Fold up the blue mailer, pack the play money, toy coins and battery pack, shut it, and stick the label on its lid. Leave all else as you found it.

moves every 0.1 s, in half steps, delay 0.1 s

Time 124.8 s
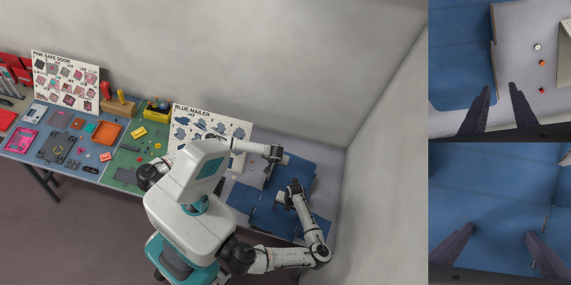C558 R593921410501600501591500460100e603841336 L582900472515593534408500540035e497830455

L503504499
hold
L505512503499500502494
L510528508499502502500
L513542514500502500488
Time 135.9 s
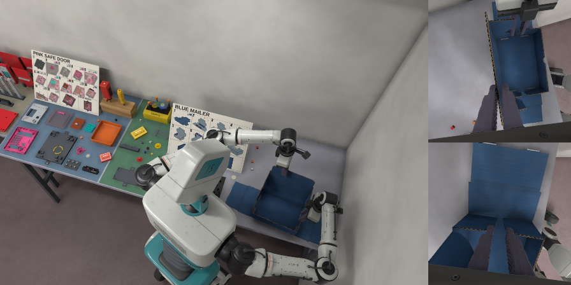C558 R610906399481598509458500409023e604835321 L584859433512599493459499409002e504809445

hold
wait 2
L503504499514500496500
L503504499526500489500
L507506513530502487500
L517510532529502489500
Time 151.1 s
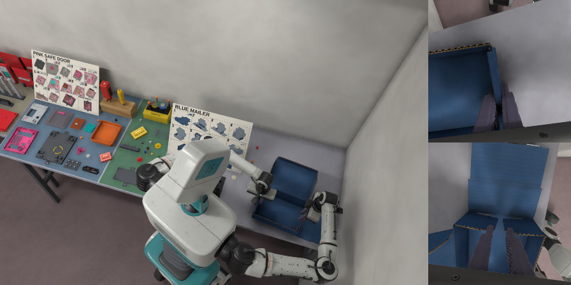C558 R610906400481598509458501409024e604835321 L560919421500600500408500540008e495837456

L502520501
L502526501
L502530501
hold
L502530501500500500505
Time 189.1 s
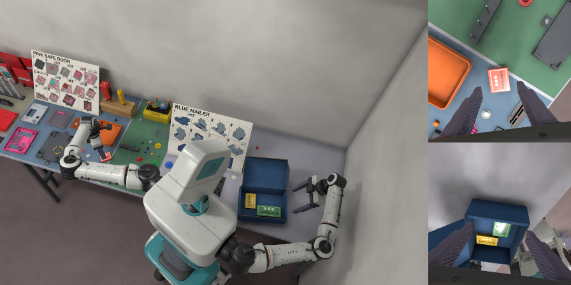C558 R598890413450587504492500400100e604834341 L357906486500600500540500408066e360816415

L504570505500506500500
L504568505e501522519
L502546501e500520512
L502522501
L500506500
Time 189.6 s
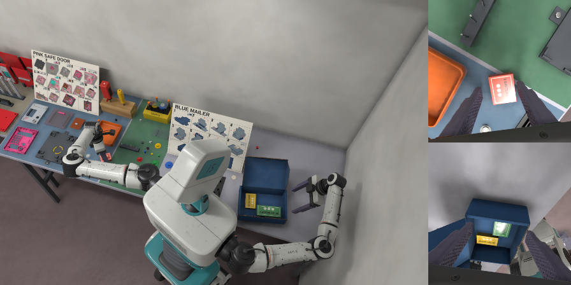C558 R598890413450587504492500400100e604834341 L358919487500600500537499407066e360820419

hold
L499500502500500500460
L499502502500500500460
L500502500502500501460
hold
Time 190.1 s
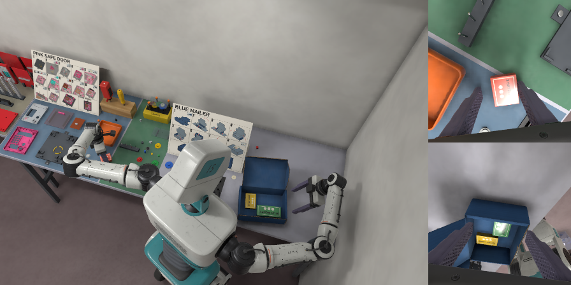C558 R598890413450587504492500400100e604834341 L358920487500600499537499407066e360820420

L499500502500500500460
L499500502500500500460
L500500500500500500490
L500500500500500500490
L500500500500500500490
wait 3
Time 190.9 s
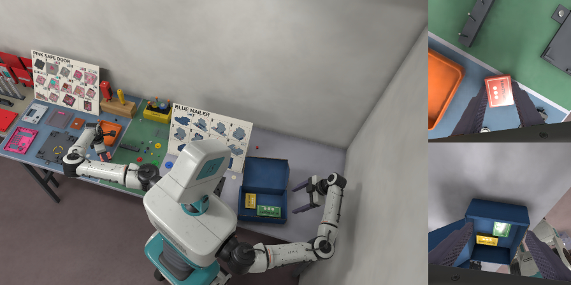C558 R598890413450587504492500400100e604834341 L358920487500600500537500407045e360820420

hold
L509464500501502498500
L523430499503506499500
L558432493507516499500e497478460
L594450490512524500500e498486458
L614466492516528500500e500490463
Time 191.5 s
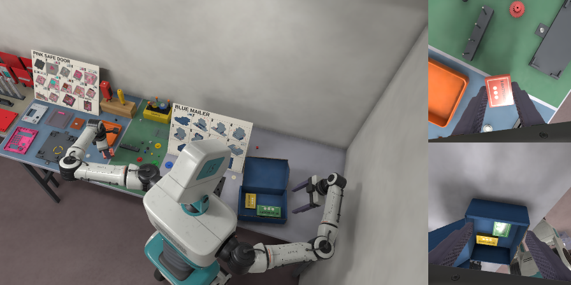C558 R598890413450587504492500400100e604834341 L367908486500600505529504404045e360816414

L622478489516528500500e501492478
L627482489509526500500e500496504
L627482489504524502500e500498530
L627484489497522501500e504500559
L627482489490518501500e509508587
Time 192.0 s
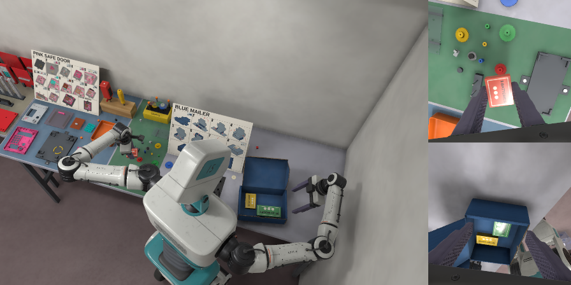C558 R598890413450587504492500400100e604834341 L401902483501599514505514401045e360814412

L626482487483514502500e522516614
L624482486479514505500e537520632
L624482481482518504500e552524631
L623484471483526502500
L620484463487536500500
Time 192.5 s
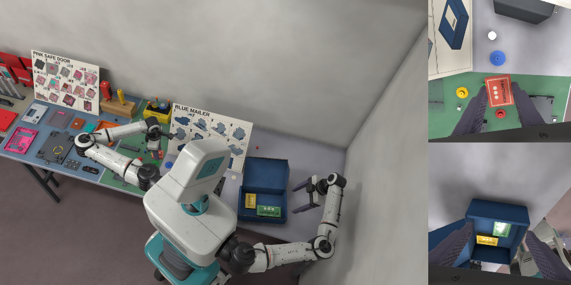C558 R598890413451587504492500400100e603834341 L435897478498600499488498401045e368818443

L619486458489544499500
L616488450492550498500
L615490444496556495500
L612490440497560494500
L610492437497560494500
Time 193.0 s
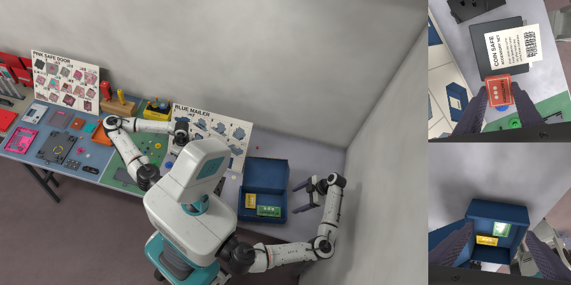C558 R598890413451587504492500400100e603834341 L467893464496600493444492417045e392823470

L609494434498556495500e628508558
L607496433499554493500
L606498430501552494500
L604500427501548494500
L603502424500546496500
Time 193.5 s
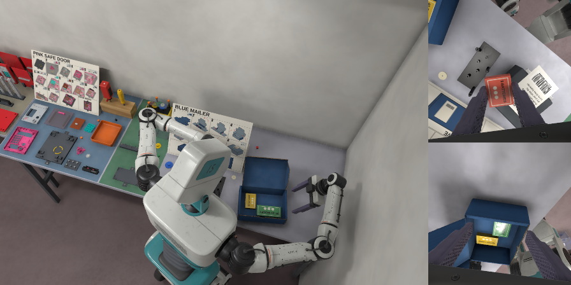C558 R598890413451587504492500400100e604834341 L499892443497600495408495461045e437827484

L605504425500544496500
L608506431501540494500
L610506440501536494500e624500461
L617506452500532496500e614492453
L625506468503526495500e601496448
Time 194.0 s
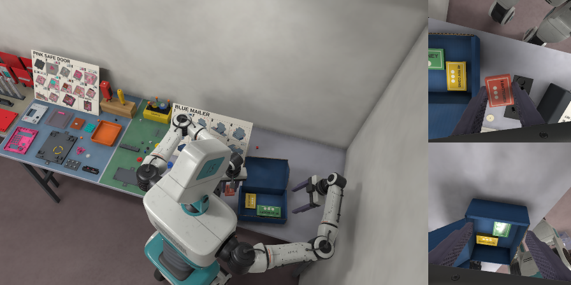C558 R598890413451587504492500400100e604834341 L526893426497600496400497494045e467829478

L629508489503518495500
L634510505502512496500
L633510520502506496500
L624518527503504495500
L588544523503502495500
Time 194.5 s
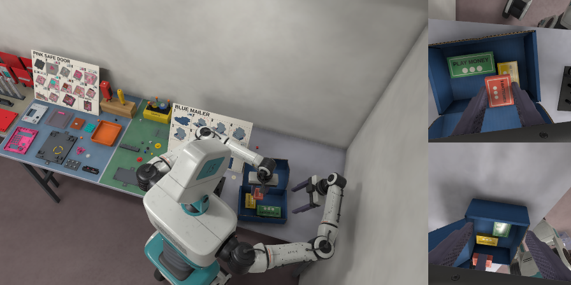C558 R598891413451587504492500400100e604834341 L561896425498600498400498508045e493828460

L546572516
L518584510
L505584507
L500566504501500498500
L499542502
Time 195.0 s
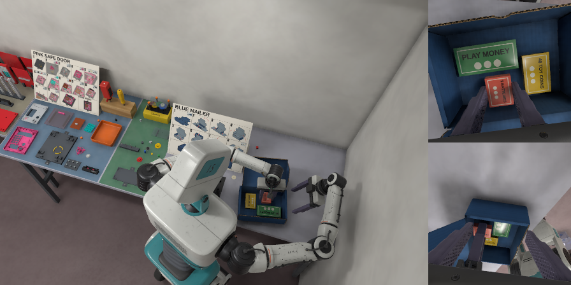C558 R598890413450587504492500400100e604834341 L570917427499600500400500509045e500838450

L500520500
hold
hold
R496524500 L499500502500500500510
R490542501500502500500 L499498502
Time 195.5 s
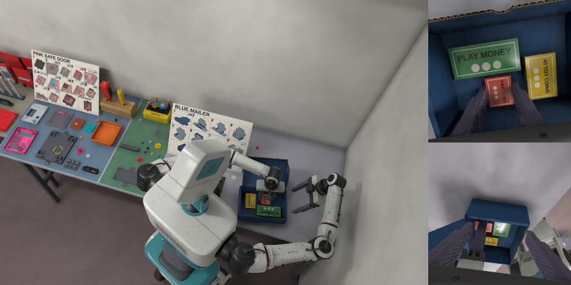C558 R598891413450587504492500400100e604834341 L571919427500600500400500509045e500839449

R493532501 L499486502
R499510502 L500468500
L500438500
L498412499500498500497
L484408500498494499500
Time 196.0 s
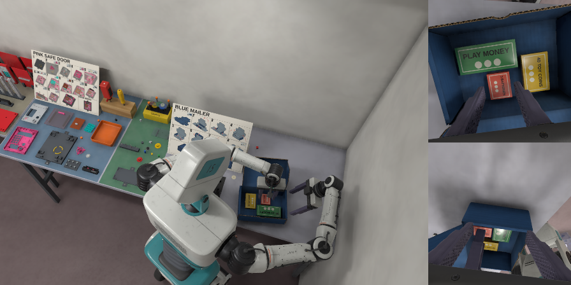C558 R597897413450587504491500400100e603837340 L570909427500600500400500509055e500835451

L466420500493488496500
L439450499487476491500
L414476499483464486488
L394488497479456484476
L384488496477452483500
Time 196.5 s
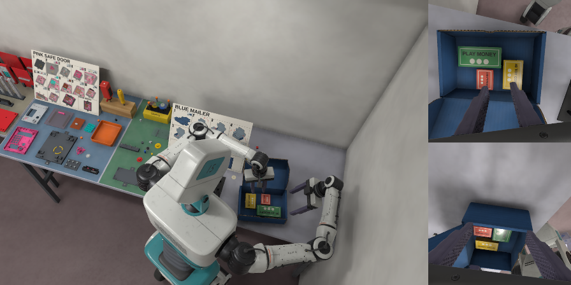C558 R597896413450587504491500400100e603837340 L555894427511599492401510486030e486829467

L378488497476450482488
L382490499474450481500
L401494514477450480493
L432498538480450478500
L467504564487450474500
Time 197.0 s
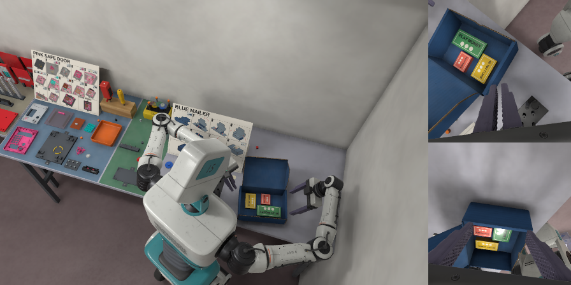C558 R597896413450587504491500400100e603837340 L526890430537591483422520440008e443835483

L501510590493450471500
L522512606497450471500
L533514616497450471500
L537514620498450470492
L537514620499448468500
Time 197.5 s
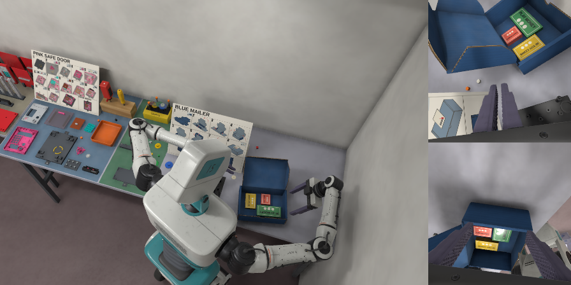C558 R597896413450587504491500400100e603837340 L530893460567574505471532410008e413841478

L528512591500460475500
L513506543
hold
hold
L501500498500498500500
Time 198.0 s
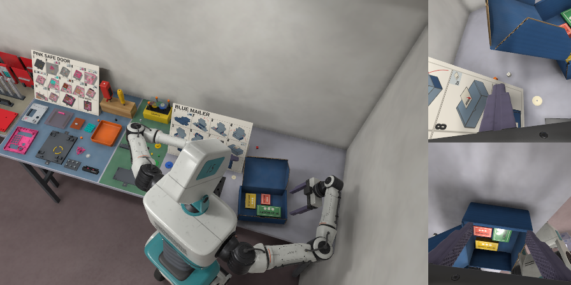C558 R597896413450587504491500400100e603837340 L534895472573567517491534406000e412845477

hold
hold
hold
R491528500 L524500497
R482552499 L549498495
R485550499 L559492489e561514513
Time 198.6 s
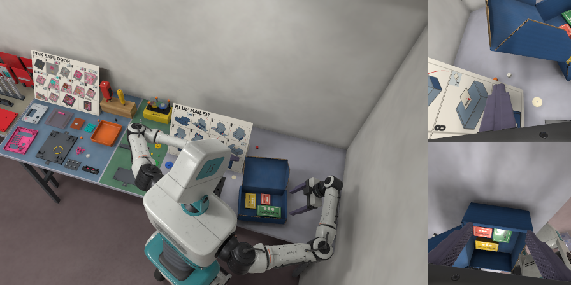C558 R596899413451587504491500400100e603838340 L536895472573566518492534406000e414846477

R493530501 L553478479e560506512
R497516501 L528456456
L506438435501500503500
L493438421502498505500
L492450411501498507500
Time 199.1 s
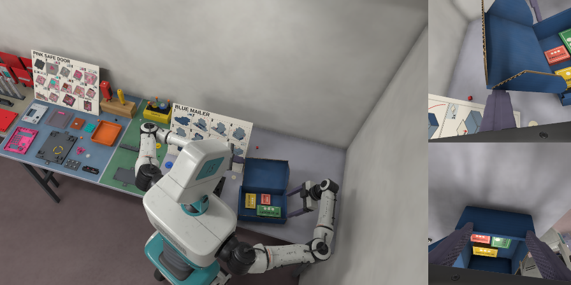C558 R594904413450586504491500400100e602840340 L545884460572567518492534406000e431847480

L493466405500496512500e591498504
L493482400501494514500e617496495
L497498398501494519500e635502478
L507508399497492526500e652484464
L530512407494488540500e671442450
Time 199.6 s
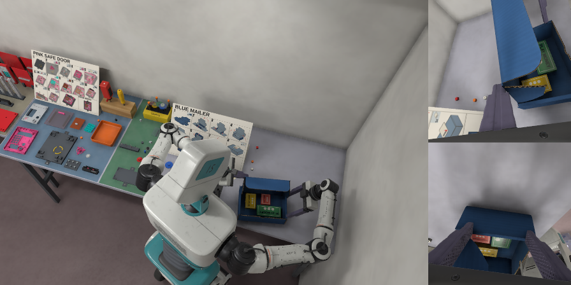C558 R594904413450586504491500400100e602840340 L543878436563574522492534406000e455847478

L550510416490486552500e670408431
L556520426485484558500e638410423
L549522436481486556500e601424423
L542524443477492547500e572452430
L537526449473494538540e551490439
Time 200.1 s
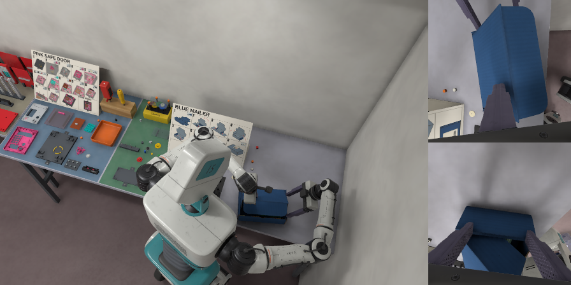C558 R594904413450586504492500400100e602841340 L554882414520596520491522403000e494827459

L524520468479496523540
L510508490490498506540
L503502499498500499540
L501502503501500498540
L502502501500500500538
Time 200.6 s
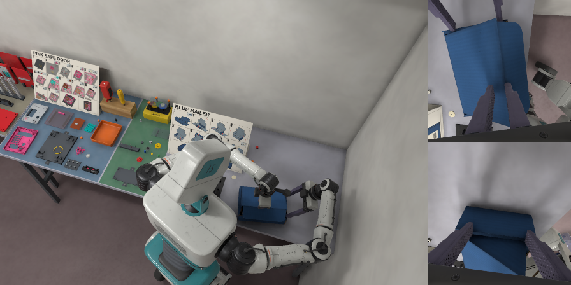C558 R594904413450586504492500400100e602841340 L558886407500600507491507401032e501827450

L503500504
hold
hold
hold
hold
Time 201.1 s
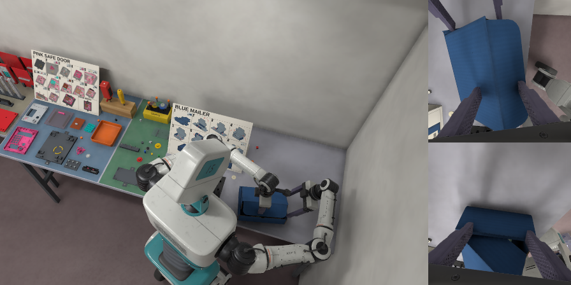C558 R594904413450586504491500400100e602841340 L559886407500600507491507401070e501827450

hold
hold
L503502504
hold
L502502501
hold
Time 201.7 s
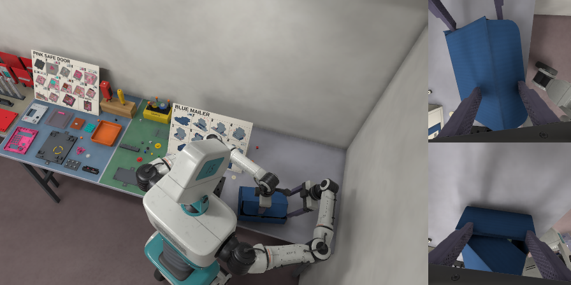C558 R594904413450586504491500400100e602841340 L559886407500600507491507401070e501827450

L502504501500500500495
L502512505503500499500
L501524510507498499490
L501530514512498500500
L503534520517500498500
L503536515522500498500
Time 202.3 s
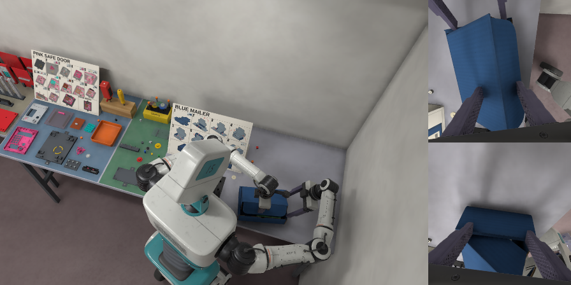C558 R594904413450586504491500400100e602841340 L559890409501599512492512401060e502828450

L502536505523500499500
L500532500519500499500
L500528496
L499522481495500502500
L499518465486500501500
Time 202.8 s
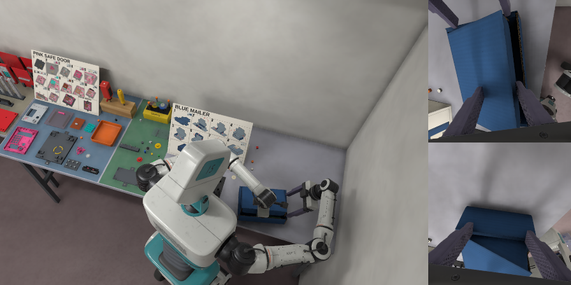C558 R594904413450586504491500400100e602841341 L559898409503596528492528404060e505829444

L498518462486500501500
L498522470
R498516499 L500520484
L500514491
hold
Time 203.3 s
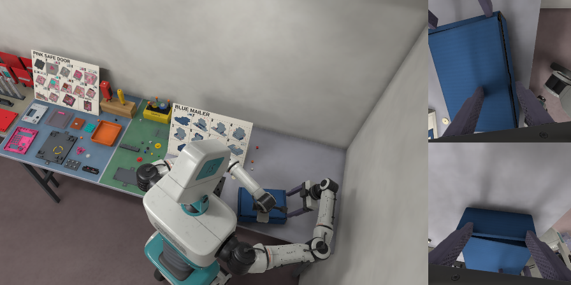C558 R594904414450586503492499400100e602841341 L558903403502598521492521403060e505833442

hold
hold
L486506501497498501500
L471510503497496501500
L471512503
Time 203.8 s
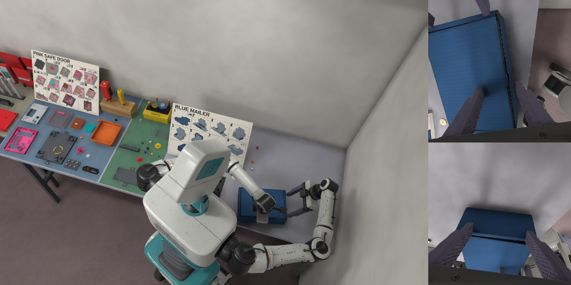C558 R594904414450586503492499400100e602841341 L557904402502598520493520402060e505833443

L481512501
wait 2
L499504502
hold
R501510498 L499498502
R510482499 L493464501
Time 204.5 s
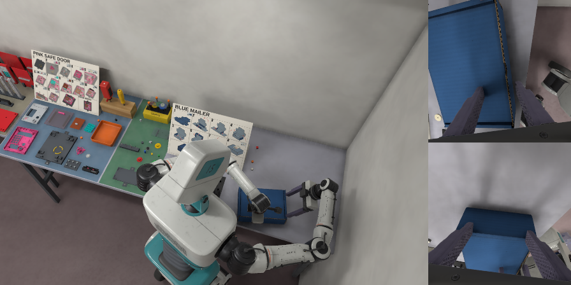C558 R594904414450586503491499400100e602841341 L553906402501598520494520402060e503835446

R522448498504498497500e508468493 L487428502501502498492
R525422500 L469420511505508496500e489438528
R523422499503496499500 L451432523511516492480e478434540
R515454501 L435444535515524490500e463426551
R504486500 L431454540516528488500e457428549
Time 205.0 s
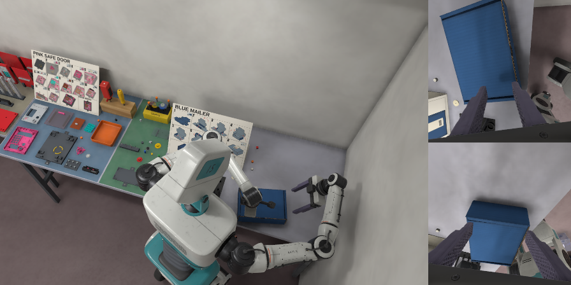C558 R599889413451587504494501400100e604833341 L544889406509597525486526404039e500823452

L453474527510518494500e469454531
R500500500 L482492508504506500500e491482509
L497502501e501498498
Le504504497
hold
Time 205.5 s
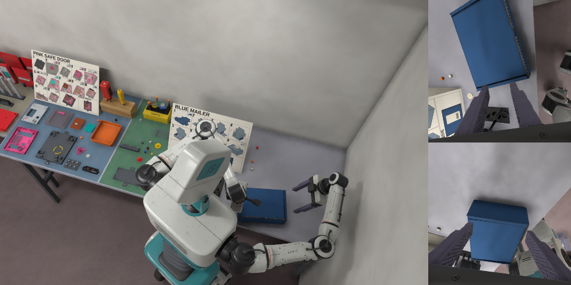C558 R600889413450587504494501400100e604833341 L536884411516594530477533408040e494813459

hold
hold
hold
hold
L501500498
L501500498
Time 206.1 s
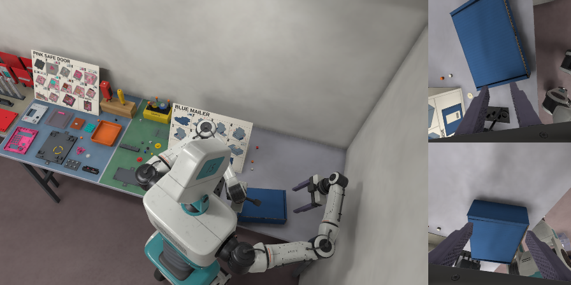C558 R599889413451587504494501400100e604832341 L536884411515594530477533408040e495813459

hold
hold
B497500498
B487500491
B473500482
B460501473
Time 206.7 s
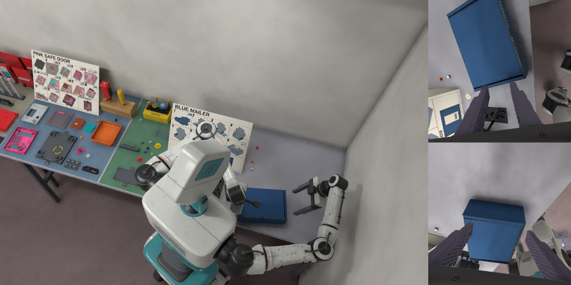C558 R598889409450587504492500400100e602832338 L535884407516594529475532409040e494813457

B449502466
R499498497 B443502462
B440502460
B441502460
L500500500 B445502463
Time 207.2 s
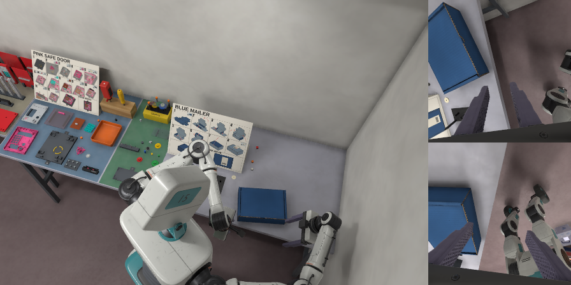C558 R583889369452587512478501402100e579832302 L520884377520594527463532413040e488813434

B453502468
R501502503 B464501475
B477500484
R503502504 B490500493
hold
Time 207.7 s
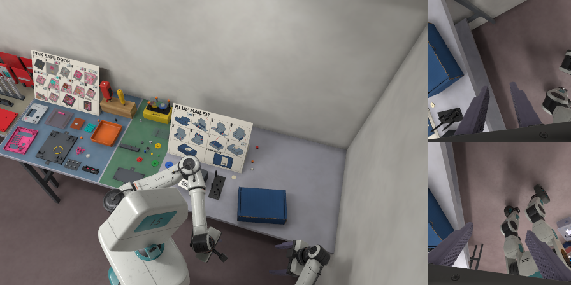C558 R569889344453587517469501405100e556832274 L507884357523594525455533417040e480813415

hold
hold
hold
hold
hold
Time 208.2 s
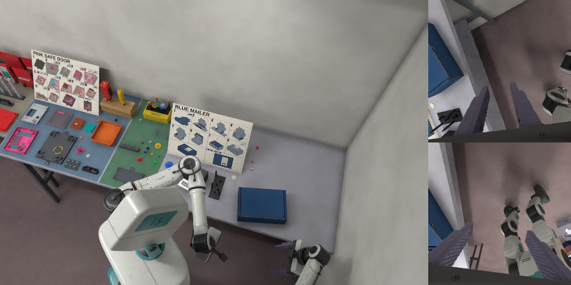C558 R569889344453587516469501405100e555832274 L508884358522594525455533417040e479813415

L528494549499492493495
R493500505501500498500 L556486599500486487489
R453498536510502494500 L565484620501484482500
R412496566519506490500 L564484617501484482483
R391494575522508489500 L562482616501482482500
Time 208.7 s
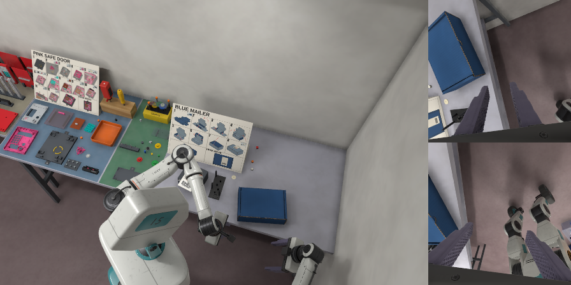C558 R562889350456587521468507405100e555833271 L519881378529592527467536413031e472812426

R389494578524506490500 L564482617501482482495
R391494579524506490500e497512494 L566482618501484482500
R390494581525508488500e499508506 L565482615502484480494
R388494580525506488500e500514521 L563484614502484480500
R388496580525506488492e500520537 L563484614501484482496
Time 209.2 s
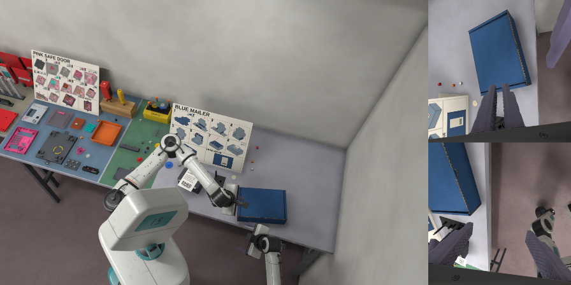C558 R532887372469585542464531412100e554837268 L537876409539586533488540409011e459812440

R390502581525506488500e499526552 L564484617501482482500
R391504579525506488477e494530570 L565484615501482482495
R389508578523506487500e487538586 L566484613502484480500
R388510580523506487461e475548600 L561484606501486482500
R390512581524506486500 L537490566501490489500
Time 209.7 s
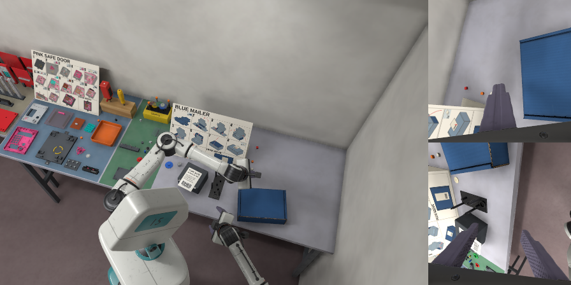C558 R502888394482577561465553423070e553844285 L555872441546579540509540409000e454814443

R391514579524506486485e428590602 L515496519
R389514578524508486500e393622592
R391514579524508486484e361630575
R391514579524508486500e341618557
R401512573521508486500e352584542
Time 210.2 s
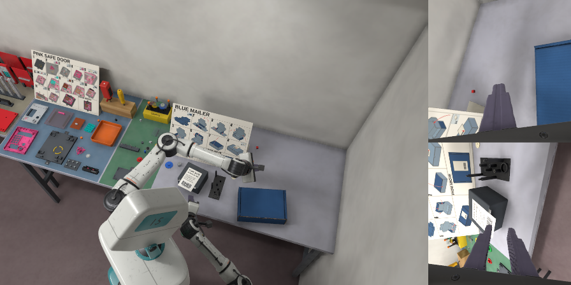C558 R469892418496562578469574440030e521876314 L558871447548578541513540409000e455815443

R439508544515506490500e410542524
R478504515 L500500500
hold
hold
hold
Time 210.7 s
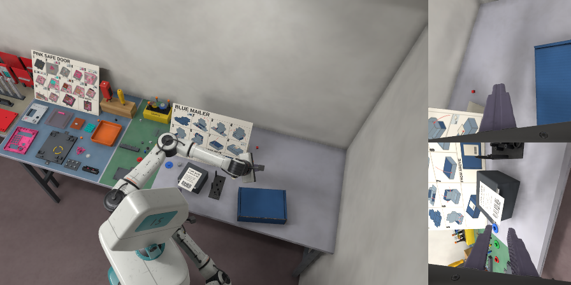C558 R461893424501557582471579446030e509881318 L558871447548578541513540409000e455815443

hold
R503502499
R504504502
R502502501
hold
hold
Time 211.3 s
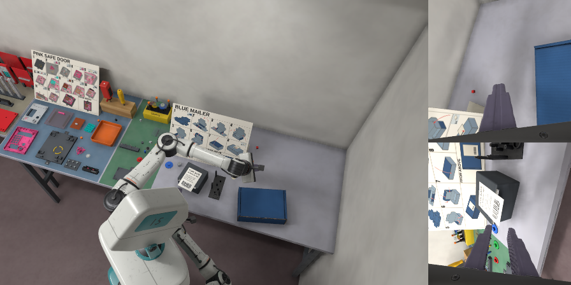C558 R462894424501557582471579446030e509881318 L558871447548578541513540409000e455815443

hold
R513518518510500494500e485520478
R524536536519500490496e481528464
R524536540518500492500e492516477
R522524539512500495490
R522516539
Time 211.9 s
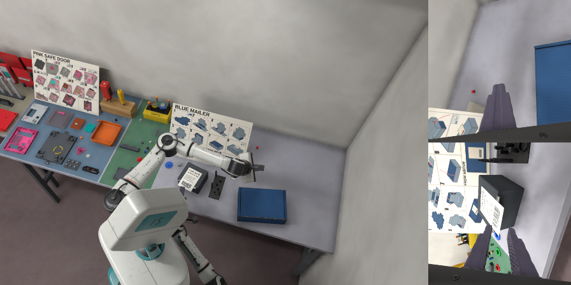C558 R466899430504549587475585454030e507885313 L558871447548578541513540409000e455815443

R519508536
R512504520
hold
R500500500
R500500500501500498480
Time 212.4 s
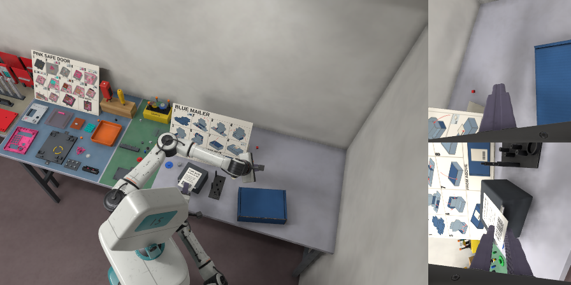C558 R470901437505547588476586456020e507884315 L558871447548578541513540409000e455815443

hold
R498508499
hold
hold
hold
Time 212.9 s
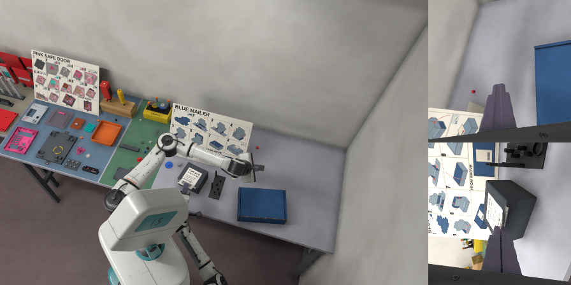C558 R470900438505544590478588458000e507884315 L558871446548577541513540409000e455815443

R496488495e508490511
R497462494e513484518
R495438493e509482521
R501436494e510482519
R518444487499498502500e527482505 L500500500
